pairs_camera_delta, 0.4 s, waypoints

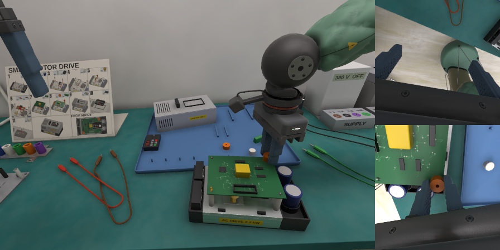R 189 68 426, 7 85 53, -16 -51 84, 22. L -250 -41 229, 7 85 53, 98 -15 10, 110. Camera 1251, -7 -85 -53

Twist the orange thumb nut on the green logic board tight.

R: position x=-1 y=+1 z=-1 rotation rx=-0.1 ry=+0.0 rz=+0.0 grip=+15 | L: position x=+0 y=+0 z=+0
